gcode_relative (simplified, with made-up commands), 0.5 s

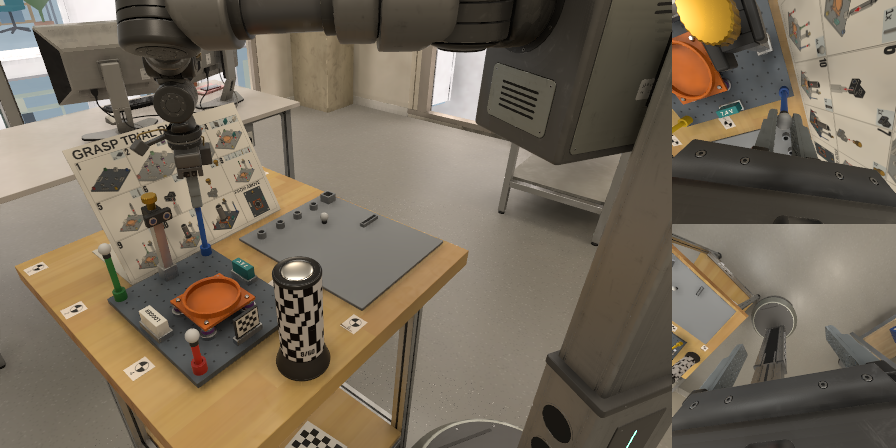R 330 -201 489, 0 0 -100, 0 -100 0, 110. L 448 604 157, 0 0 -100, 100 -2 0, 20. Base. Camera -428 604 601, 80 -28 -53, -34 -94 -1

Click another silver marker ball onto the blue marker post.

T2 G91 G1 X0.1 Y0.5 Z-3.0 A0.2 B0.0 C0.0 S32.7
